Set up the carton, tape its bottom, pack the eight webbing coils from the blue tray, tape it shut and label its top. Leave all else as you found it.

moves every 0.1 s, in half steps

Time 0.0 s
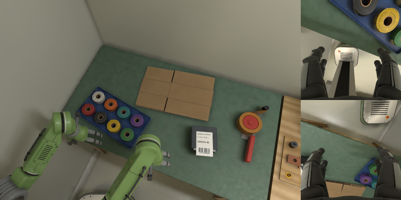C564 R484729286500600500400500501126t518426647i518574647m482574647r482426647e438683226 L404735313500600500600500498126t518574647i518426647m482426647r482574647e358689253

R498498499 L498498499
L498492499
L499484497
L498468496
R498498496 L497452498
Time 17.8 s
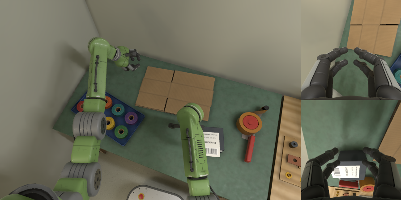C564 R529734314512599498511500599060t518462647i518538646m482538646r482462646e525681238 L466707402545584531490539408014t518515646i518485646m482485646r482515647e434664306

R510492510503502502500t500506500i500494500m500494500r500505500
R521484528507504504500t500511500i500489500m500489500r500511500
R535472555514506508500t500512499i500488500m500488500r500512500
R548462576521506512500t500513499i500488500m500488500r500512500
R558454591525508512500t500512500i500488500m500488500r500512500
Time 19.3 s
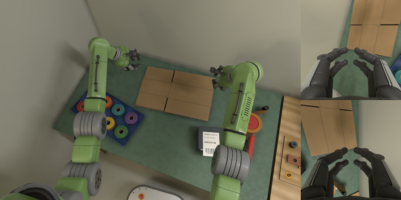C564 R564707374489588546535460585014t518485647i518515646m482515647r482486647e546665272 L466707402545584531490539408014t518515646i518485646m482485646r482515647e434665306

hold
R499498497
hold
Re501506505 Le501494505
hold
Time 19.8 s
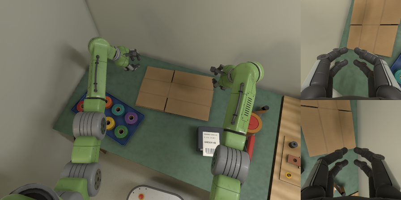C564 R564707374489588547535459584014t518485647i518515646m482515647r482485647e547666272 L466706402545584531490539408014t518515646i518485646m482485646r482515647e434664306

hold
hold
R499506495 L499506497
R499518495e500520504 L499518497e501528505
R499532497e501536505 L500534496e500544504
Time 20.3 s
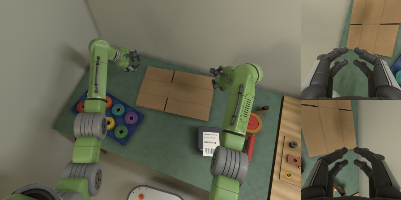C564 R564710373489588547535459584014t518485647i518515646m482515647r482485647e547668272 L466709402545584531491539409014t518515646i518485646m482485646r482515647e434666306

R500546500e501546505 L500546496e501552505
R500554500e501548505 L501554498e501550503
R500560496e501552503 L499558497e501552503
R500552496e501550503 L499552497e501550503
R500546496e501546503 L499546497e501546503
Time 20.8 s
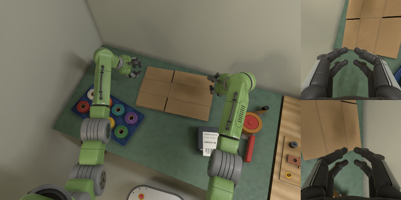C564 R564724374489588547535459584014t518485647i518515646m482515647r482485647e547681272 L466724402545584531490539408014t518515646i518485646m482485646r482515647e434681306

R499542497e501542505 L500542496e502542504
R499540497e501540505 L500540496e501540503
R499538497e501540505 L499540497e502540504
R499540497e501542503 L499540497e501540505
R499540497e502540504 L499540497e501540505
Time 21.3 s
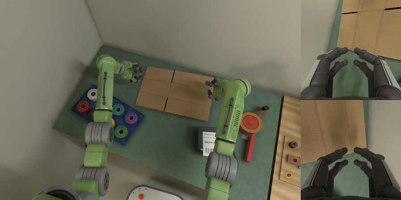C564 R564736374489588547535459584014t518485647i518515646m482515647r482485647e547693272 L466735402545584531490539408014t518515646i518485646m482485646r482515647e434692306

R499532497e501536505 L499530497e501536505
R501518498e501524505 L499516497e501524505
hold
R500498496 L502498497
hold
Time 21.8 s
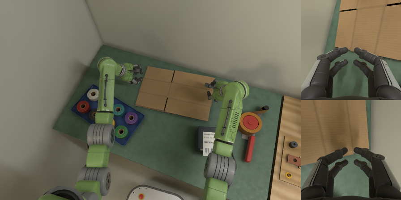C564 R564739374489588547535459584014t518485647i518515646m482515647r482485647e547698272 L466739402545584531490539408014t518515646i518485646m482485646r482515647e434698306

hold
L499500497
R503504499501500505500 L499506497
R509516496505500515500 L501518498
R516532496507500525500 L504532498501500503500
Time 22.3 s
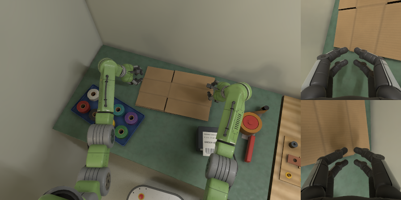C564 R565741374483586549538460583014t518485647i518515646m482515647r482485647e548699271 L466741402545584531490539408014t518515646i518485646m482485646r482515647e434699306

R522546494508500534500 L505542499
R521546496511502534500 L508546498501500503500
R514544496508502523500 L506540497
R502536497504500509500 L505534496502500501500
R492526498 L505528496
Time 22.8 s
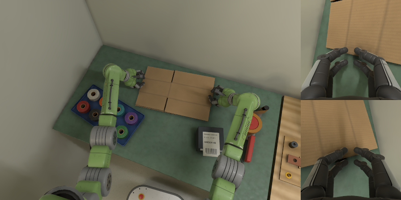C564 R568752374467578553546464581014t518485647i518515646m482515647r482485647e555703270 L468752402543585532490539409014t518515646i518485646m482485646r482515647e435703305

R488518497502500501500 L510520494
R491508499 L518508492
L522502490
R498504499r500496501 L520496493499500495500r500503501
R498504499499500502500 L514488496495500488500
